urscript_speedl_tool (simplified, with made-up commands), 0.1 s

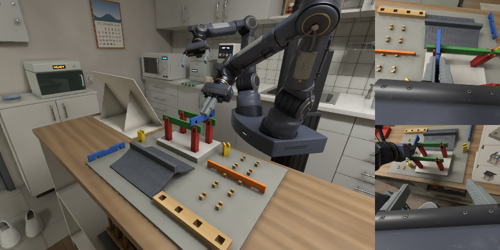R 34 68 975, -17 65 -74, -91 19 38, 110. L 67 217 647, -50 65 -57, -75 0 66, 7. Base. Camera 1269, 0 38 92, 100 -1 0

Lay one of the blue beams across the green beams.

right: speedl(in_tool([0.000, 0.000, 0.000, 0.00, 0.00, 0.00]), a=5)
right: rq_move(0)
left: speedl(in_tool([-0.033, 0.005, 0.030, 0.00, 0.00, 0.00]), a=5)
left: rq_move(255)
set_base([0.000, 0.000, 0.00])
